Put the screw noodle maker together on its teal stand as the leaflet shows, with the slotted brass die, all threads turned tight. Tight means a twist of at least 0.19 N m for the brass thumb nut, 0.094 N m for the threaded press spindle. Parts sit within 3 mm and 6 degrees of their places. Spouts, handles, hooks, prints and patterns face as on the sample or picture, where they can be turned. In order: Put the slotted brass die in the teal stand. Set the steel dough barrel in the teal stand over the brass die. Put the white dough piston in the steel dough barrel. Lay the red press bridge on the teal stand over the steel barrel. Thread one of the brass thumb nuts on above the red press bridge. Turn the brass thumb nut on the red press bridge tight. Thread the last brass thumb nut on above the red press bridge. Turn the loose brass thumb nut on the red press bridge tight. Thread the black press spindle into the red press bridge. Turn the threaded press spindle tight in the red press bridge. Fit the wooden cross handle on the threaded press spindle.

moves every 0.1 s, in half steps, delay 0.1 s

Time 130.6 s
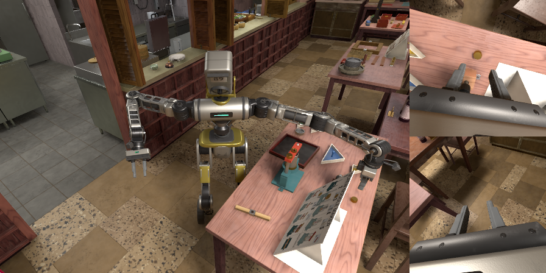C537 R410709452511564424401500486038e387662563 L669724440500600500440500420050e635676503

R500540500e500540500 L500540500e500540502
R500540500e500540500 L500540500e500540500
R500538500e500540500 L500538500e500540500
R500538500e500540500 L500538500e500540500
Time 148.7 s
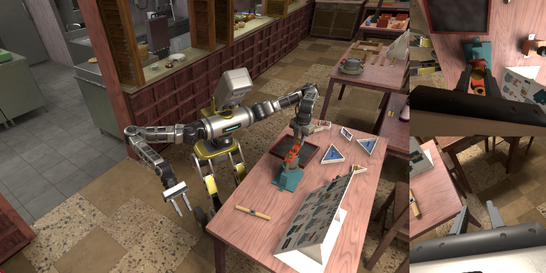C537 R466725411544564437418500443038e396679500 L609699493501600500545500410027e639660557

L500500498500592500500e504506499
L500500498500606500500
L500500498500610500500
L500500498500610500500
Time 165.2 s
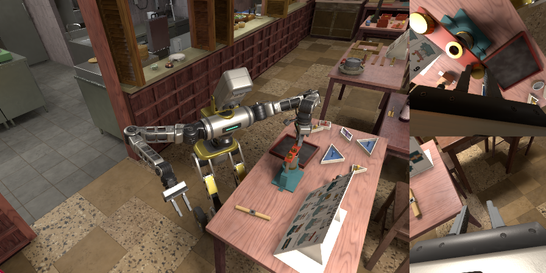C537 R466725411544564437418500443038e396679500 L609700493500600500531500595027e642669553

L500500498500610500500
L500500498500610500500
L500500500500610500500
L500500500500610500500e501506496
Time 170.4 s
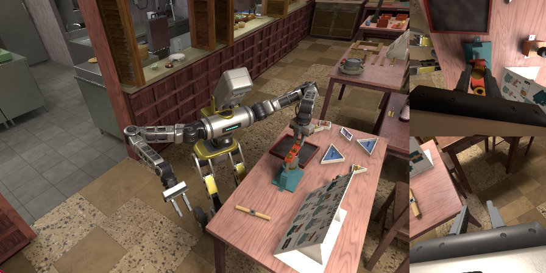C537 R466725411544564437418500443038e396679500 L609700493500600500558500418027e638658558

L500500498500578500500
L502500498500596500500
L502500498498604500500e502508498
L502500498498608500500
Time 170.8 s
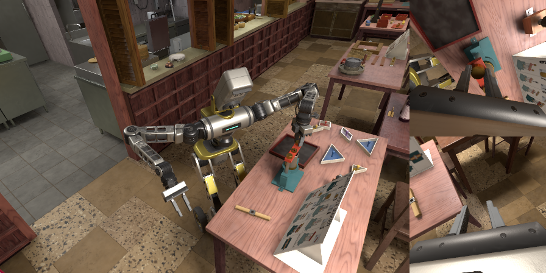C537 R466725411544564437418500443038e396679500 L609700493500600500502500400027e639660557

L500500498500608500500
L500500498500608500500
L500500498500608500500e503508497
L500500498500608500500
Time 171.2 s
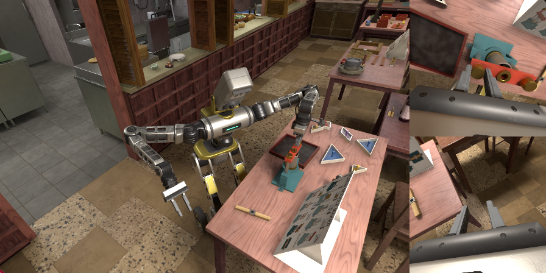C537 R466725411544564437418500442038e396679500 L609700493500600500429500429027e640662556

L500500498500610500500
L500500498500610500500
L500500498500608500500e502506498
L500500498500608500500
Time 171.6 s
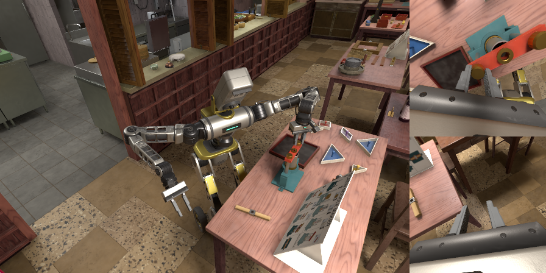C537 R466725411544564437418500443038e396679500 L609700493500600500400500503027e640664555

L500500498500610500500
L500500498500610500500
L500500498500608500500e502504498
L500500498500608500500
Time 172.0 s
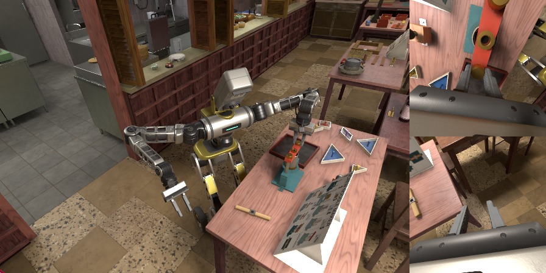C537 R466725411544564437418500443038e396679500 L609700493500600500433500574027e641666554

L500500498500610500500
L500500498500610500500
L500500498500608500500e501506496
L500500498500608500500
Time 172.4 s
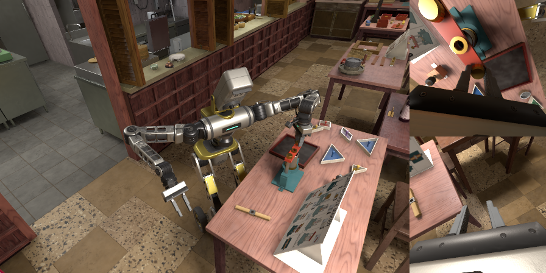C537 R466725411544564437418500443038e396679500 L609700493500600500508500600027e642668554

L500500498500608500500
L500500498500608500500
L500500500500608500500e501504496
L500500500500610500500
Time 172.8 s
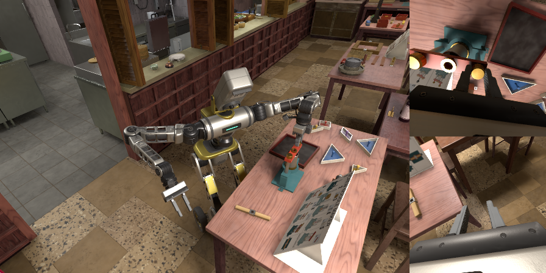C537 R466725411544564437418500442038e396679500 L609700493500600500577500563027e642670552

L500500500500606500500
L500500500500596500500
L500500500500576500500
L500500500500542500500
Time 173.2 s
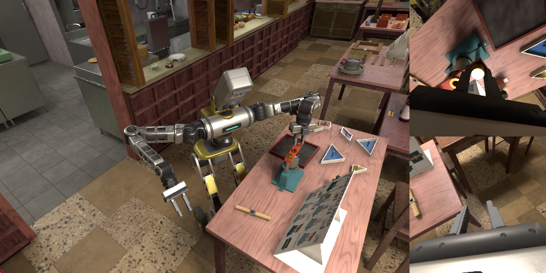C537 R466725411544564437418500443038e396679500 L609700493500600500600500495027e643672551

hold
hold
L500500500500502500510
hold
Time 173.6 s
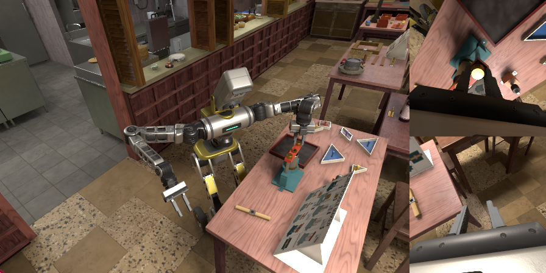C537 R466725411544564437418500443038e396679500 L609700493500600500599500484027e643672551

hold
hold
hold
hold
L500480500e496486499
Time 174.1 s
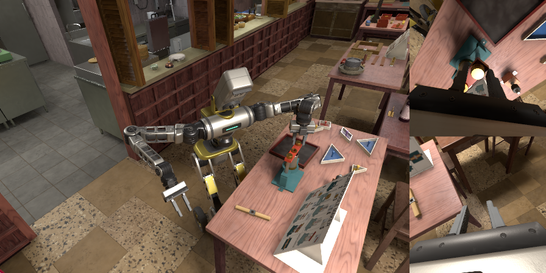C537 R466725411544564437418500443038e396679500 L609700493500600500599500483037e643672551

L505458497500498500517e493476494
L525454479500488500500
L547466461500476500500e492478482
L557488453500468500500e493480486
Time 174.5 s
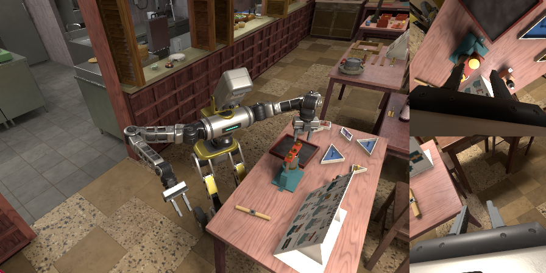C537 R466725411544564437418500443038e396679500 L615692489500600500600500492054e641667548

L557506453498464500500e495490485
L554518456498462498500
L552524458500462500500
L549524462500464500500
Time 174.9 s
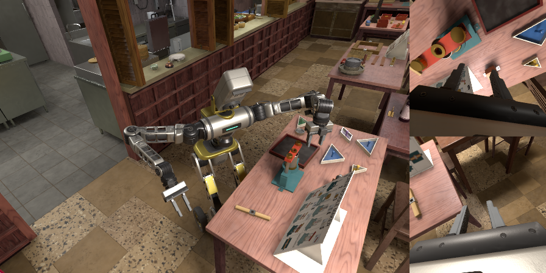C537 R466725411544564437418500443038e396679500 L627695479500600500598500520054e640667544

L547526463498464500500
L545526463498462500500
L545528463500462498500
L547530463500462498500
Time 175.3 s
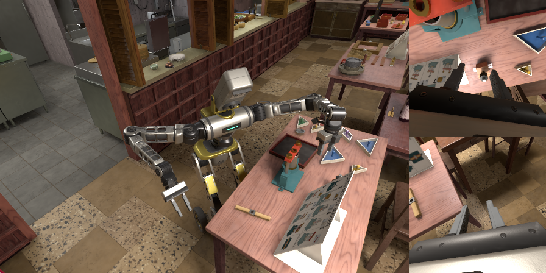C537 R466725411544564437418500443038e396679500 L638701470500600500586500550054e639668539

L547530463498462500500
L547534461498464500500
L547538461500464500500
L545544461500466500500
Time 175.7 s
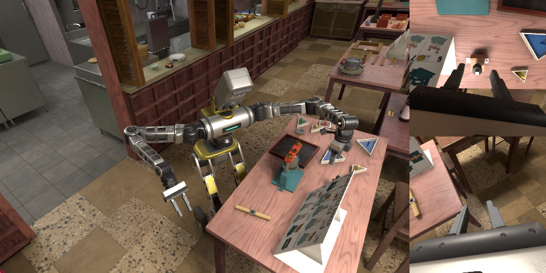C537 R466725411544564437418500443038e396679500 L647708462500600500571500570054e638671532

L540546466498472500500
L529546478498482498500
L517540487500490498500
L508524493
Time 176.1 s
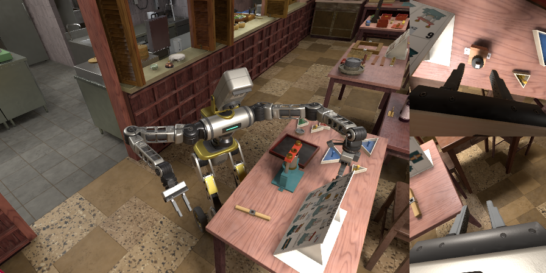C537 R466725411544564437418500443038e396679500 L654718457500600500560500580054e636674526

hold
hold
hold
hold
L500516500
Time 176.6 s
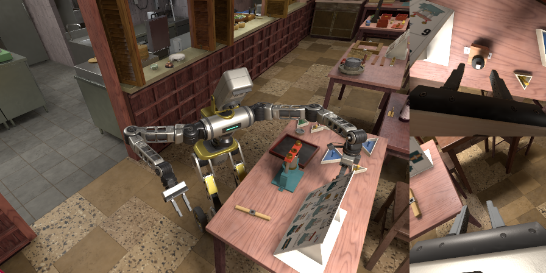C537 R466725411544564437418500443038e396679500 L654719457500600500560500580054e636675526

L500532500
L500546500e505512505
L500550500
L500542500
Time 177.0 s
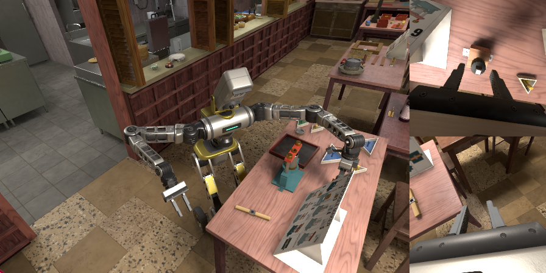C537 R466725411544564437418500443038e396679500 L654727457500600500560500580054e637678527

L500530500
L500514500
L500504500
hold
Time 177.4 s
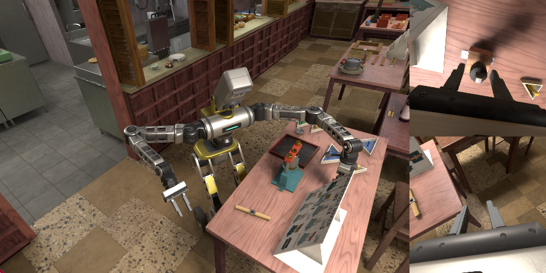C537 R466725411544564437418500443038e396679500 L654732457500600500560500580054e638679527

L500500500500500500460
L500500500500500500460
L500500500500500500460
L500500500500500500490
L500500500500500500490
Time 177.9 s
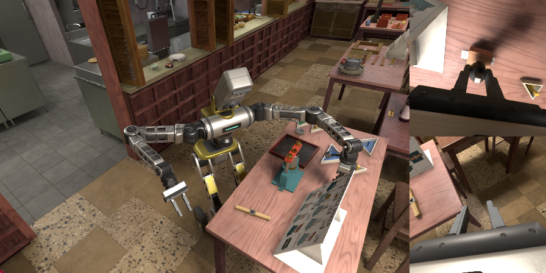C537 R466725411544564437418500443038e396679500 L654732457500600500560500580031e638679527

L500500500500500500490
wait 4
L500480500
L500456498
L497428497
L491412502498498500500
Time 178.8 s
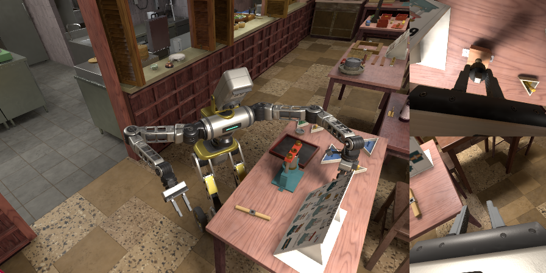C537 R466725411544564437418500443038e396679500 L654723456500600500560500580031e637676526

L475408511498488500500
L457414519500474500500
L445430525502468500500
L441446528500464500500
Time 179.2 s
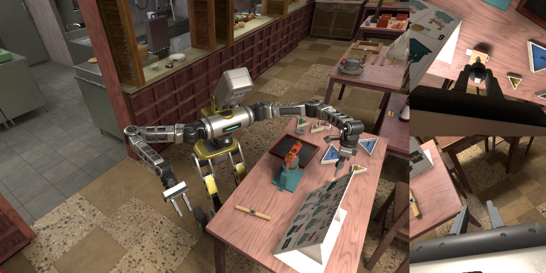C537 R466725411544564437418500443038e396679500 L646705460501600499546500589031e636669530

L440456530500464502500
L443458529500464502500e500474520
L443460527500464500500e496470520
L444462525500464500500e494466519
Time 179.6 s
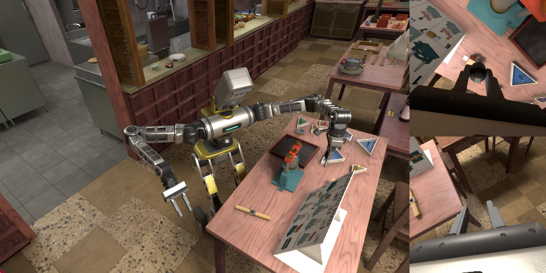C537 R466725411544564437418500442038e396679500 L633696466501600499520501598031e637663535

L445462525500462502500e492468517
L445462527500462502500e490466518
L443460527500464500500e488462518
L441458526500464500500e487464514
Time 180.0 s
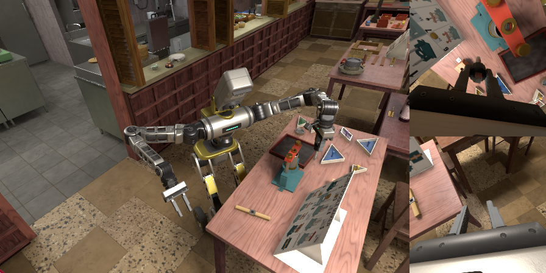C537 R466725411544564437418500443038e396679500 L621687472501600499492501600031e635656539

L439460528502464502500e485466513
L436462529502466502500e480460518
L438466530500470500500e480462518
L443476529500476500500e485474513
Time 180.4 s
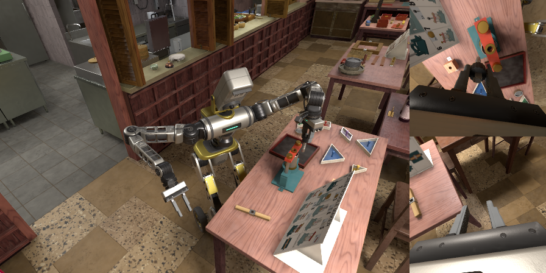C537 R466725411544564437418500443038e396679500 L607679479501600500467501595031e631648543

L459494520500484500500
L475510511
L489510506500498502500
hold
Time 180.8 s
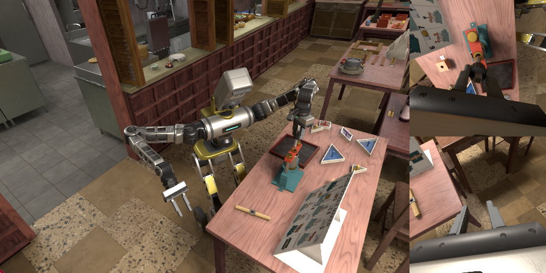C537 R466725411544564437418500442038e396679500 L601680482501600500460501592031e630646544

hold
L500500498
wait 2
L500500500
L500504500
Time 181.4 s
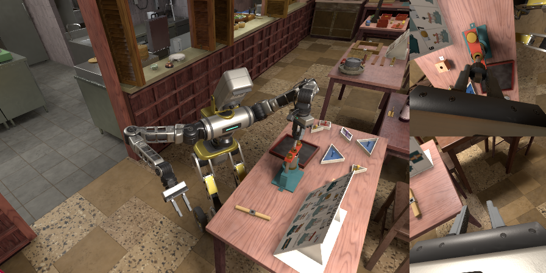C537 R466725411544564437418500443038e396679500 L601680482501600499460501592031e630647544

L502508498
L502510498
L500510500
L498510502
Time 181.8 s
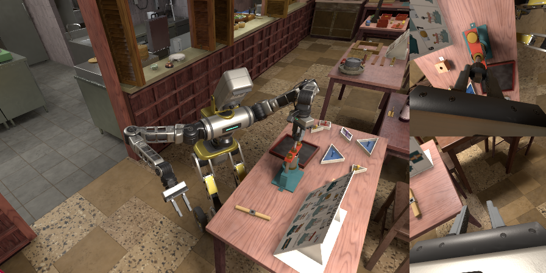C537 R466725411544564437418500443038e396679500 L601682481501600499460501592031e631647544

L500510500
L500510500
L500510500
L500508500
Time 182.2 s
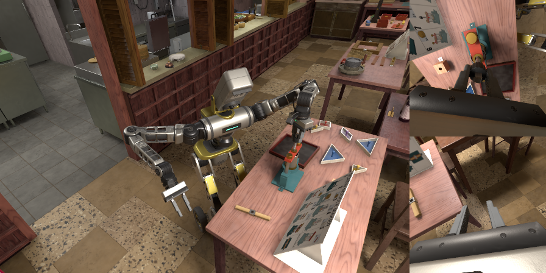C537 R466725411544564437418500443038e396679500 L601684481501600499461501592031e631648544

L500508500
L500510500
L500510500
L500510500
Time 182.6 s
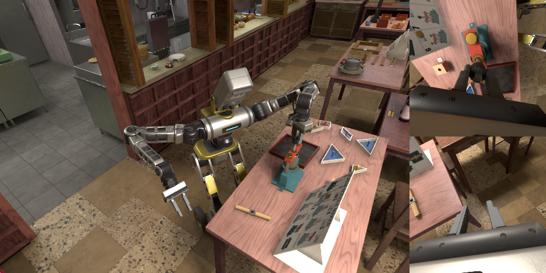C537 R466725411544564437418500443038e396679500 L601687481501600499461501592031e632649544

L502510500
L502514500
L500500500
hold
hold
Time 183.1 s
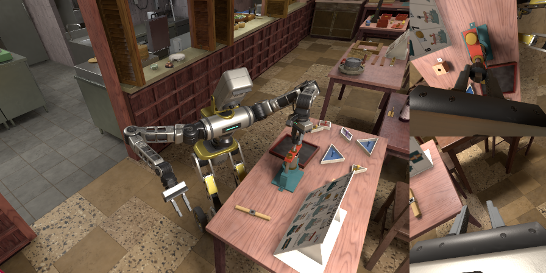C537 R466725411544564437418500443038e396679500 L601687481501600499461501592031e632649544

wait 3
L502498500500498500500
L502494500500494500500
L500490500500492500500
L500486500500488500500
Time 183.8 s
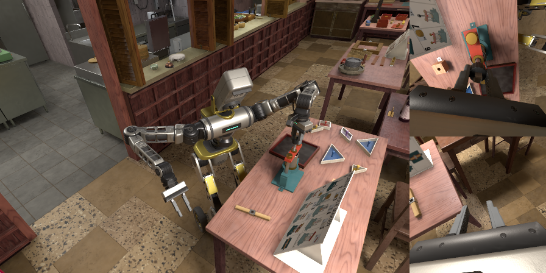C537 R466725411544564437418500443038e396679500 L601687481501600499457501590031e632649544

L500486500500470500500
L500488500500448500500
L502498500500426500500e492484509
L500500500500412500500
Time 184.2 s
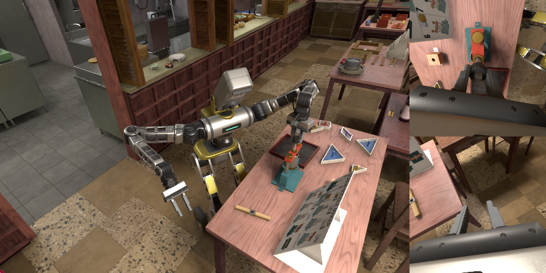C537 R466725411544564437418500443038e396679500 L601685481501600500422501562031e631647545

L498500502500424500500
L500500500500446500500
L500504500498472500500
L500510500
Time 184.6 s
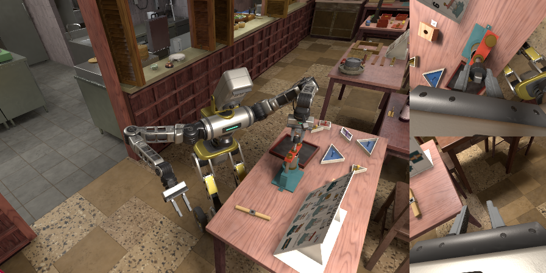C537 R466725411544564437418500443038e396679500 L601685481501600500406501533031e630645546

L500510500
L500506500502504500500
L502504498500524500500e500502500
L502504498500548500500
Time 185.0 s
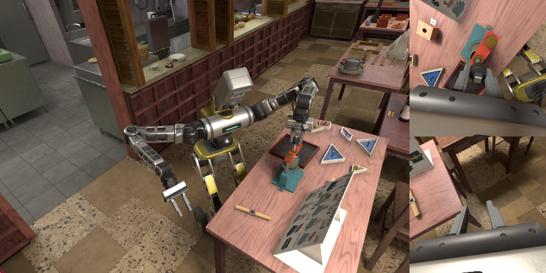C537 R466725411544564437418500442038e396679500 L601687481501600499408501539031e630646546

L502504500500574500500
L502504500500594500500
L502504500502602498500e510516492
L502504500500604498500
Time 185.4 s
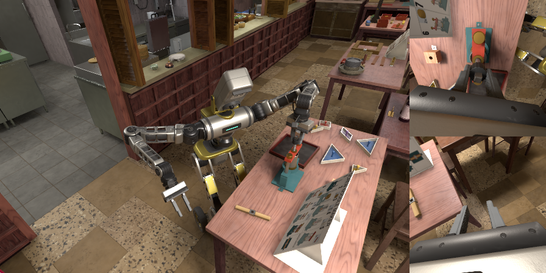C537 R466725411544564437418500443038e396679500 L601687481500600499450501587031e632649544

L502504500500604498500
L502504500500602498500e506514491
L502504500500602498500
L502504502501604496500
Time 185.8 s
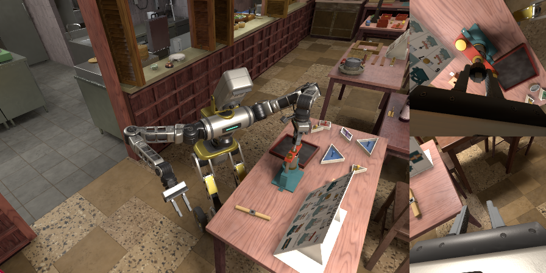C537 R466725411544564437418500443038e396679500 L601687481500600500525500597031e634653542

L502504502501604496500e506514493
L502504502498604498500
L502504502498602498500
L502504502498602498500e502506498
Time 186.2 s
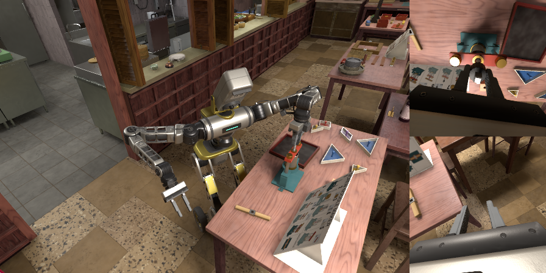C537 R466725411544564437418500443038e396679500 L601688481500600500590500544031e635657540

L501504504498604498500e501496506
L503504505498600498500
L503504505500580498500
L503504505500554498500
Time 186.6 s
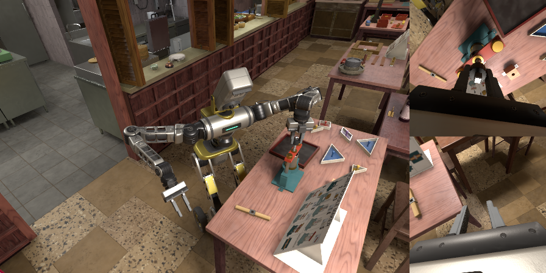C537 R466725411544564437418500443038e396679500 L600688481500600500599500484031e636657540

L503504505498528498500
L503504505498510498500
hold
hold
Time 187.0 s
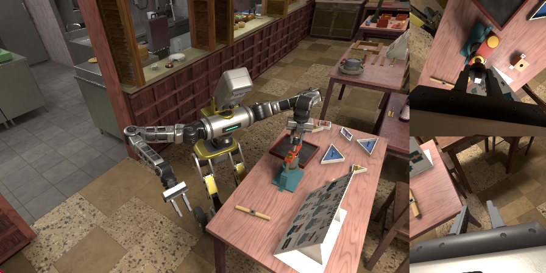C537 R466725411544564437418500443038e396679500 L600688481500600500596500472031e636658539

L502500500500500500500
hold
hold
hold
L500500500500500500500
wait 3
L500500500500500500510
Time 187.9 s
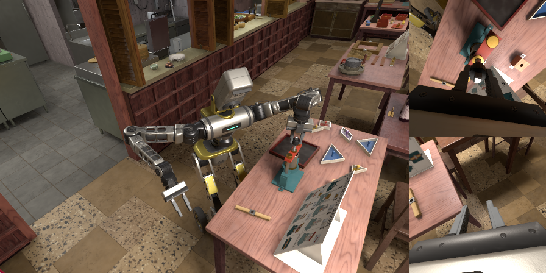C537 R466725411544564437418500442038e396679500 L600688481499600500596500472037e636658539

hold
hold
hold
L502500500500490498500
L503502503500458498500
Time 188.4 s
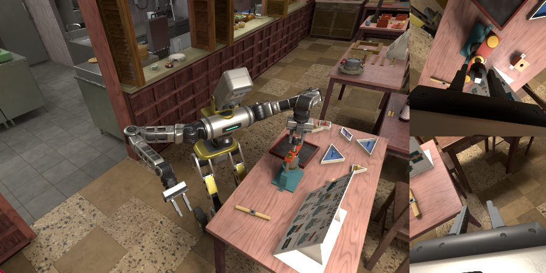C537 R466725411544564437418500443038e396679500 L601688481500600500597500474041e636658539

L503504503500426498500
L502502502498406500500e497488512
L500500500498396500500
L500500500500392502500e494482511
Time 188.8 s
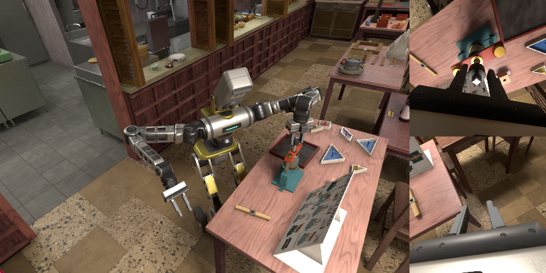C537 R466725411544564437418500443038e396679500 L601688481501600500592499539041e635656541

L500500500500390502500
L500500500498390500500
L500500500498392500500e492482510
L500500500500392502500
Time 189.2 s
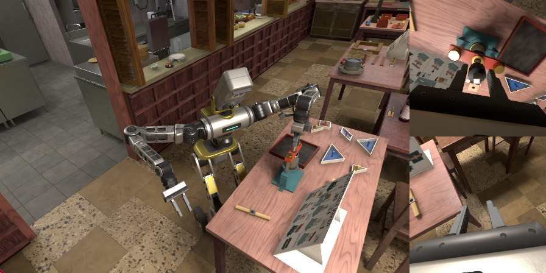C537 R466725411544564437418500443038e396679500 L601688481501600500534500594041e634652543

L500498500500390502500
L500500500500390500500e490478510
L498500500500392500500
L498500500498392500500
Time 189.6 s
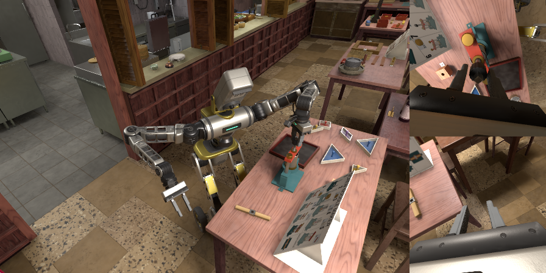C537 R466725411544564437418500443038e396679500 L601688481501600500454500589041e632648545

L500500500498390502500e489480512
L502500500500390502500
L500500500500392500500
L500500500500392500500e483478511
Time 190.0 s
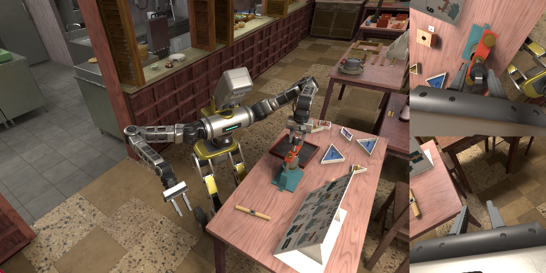C537 R466725411544564437418500443038e396679500 L601688481501600500404501526041e629644547

L498500500498390500500
L500498500498390500500e493490505
L500500500500392502500
L502502500500392502500e502502500
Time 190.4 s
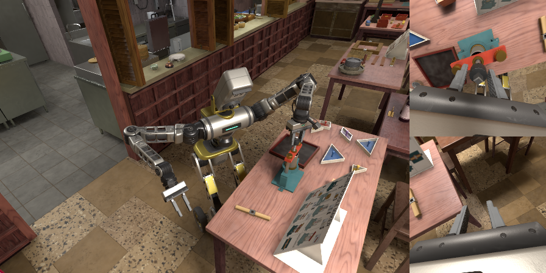C537 R466725411544564437418500442038e396679500 L601688481500600500415500447041e627641548

L500500500500390500500
L500500500500390500500e500500500
L500498500500392500500e505506497
L500500500500392500500
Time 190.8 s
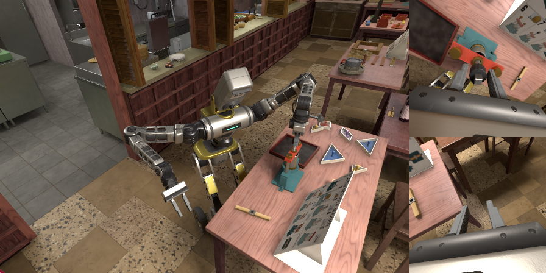C537 R466725411544564437418500443038e396679500 L601688481501600500481500402041e627641548

L500500500500392500500e502502498
L500500500498400500500
L502502500500418502500
L498500500500452502500
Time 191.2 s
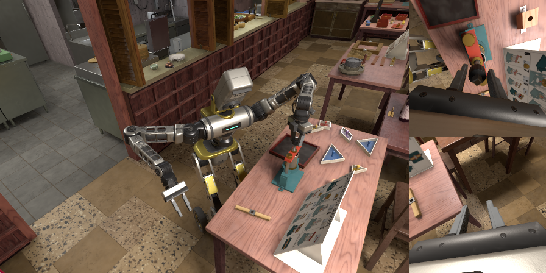C537 R466725411544564437418500443038e396679500 L601688481501600500551499414041e627640549

hold
L500500500
L502500500500500500460
hold
